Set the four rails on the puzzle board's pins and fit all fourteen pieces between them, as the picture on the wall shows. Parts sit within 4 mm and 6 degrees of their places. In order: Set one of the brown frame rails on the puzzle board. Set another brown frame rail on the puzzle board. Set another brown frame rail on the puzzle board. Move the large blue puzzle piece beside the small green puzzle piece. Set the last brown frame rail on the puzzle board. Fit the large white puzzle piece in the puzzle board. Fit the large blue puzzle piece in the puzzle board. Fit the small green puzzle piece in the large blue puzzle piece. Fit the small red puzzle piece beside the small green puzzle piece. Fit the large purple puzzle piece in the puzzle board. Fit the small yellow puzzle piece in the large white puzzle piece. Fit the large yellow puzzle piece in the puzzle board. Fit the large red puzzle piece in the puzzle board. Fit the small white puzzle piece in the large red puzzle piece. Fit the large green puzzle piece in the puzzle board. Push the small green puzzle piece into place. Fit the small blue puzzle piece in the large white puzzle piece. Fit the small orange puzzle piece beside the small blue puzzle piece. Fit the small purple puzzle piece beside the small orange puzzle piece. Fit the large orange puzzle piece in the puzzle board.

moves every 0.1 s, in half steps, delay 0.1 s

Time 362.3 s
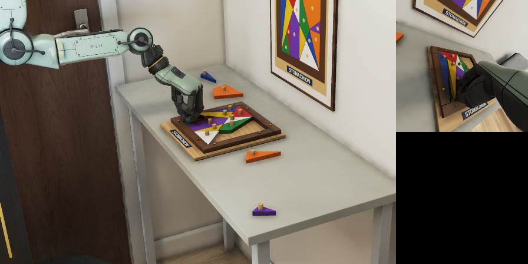C526 R481699691500600500594500467000t519546649i532569651m508561648r486550570e368632674

hold
hold
Rt502506498i498495498
R500500500t501502500i499498500
Rt500499500i500501500m500501500r500500501
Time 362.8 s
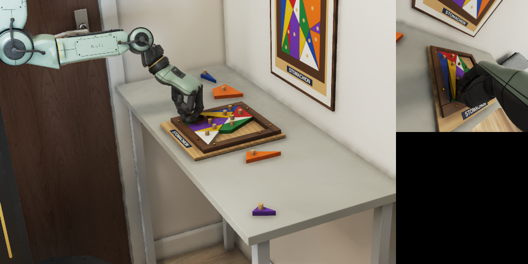C526 R481699691500600500594500467000t519546649i532569651m508561648r486551568e368632674

hold
Rt500499500i500501500m500502500
Rt500499500i500501500m500502500
Rt500496500i500504500m500504500
R500498498t501493500i500507499m500509501r500498504
R500486498t501491499i500510498m500512501r500498507
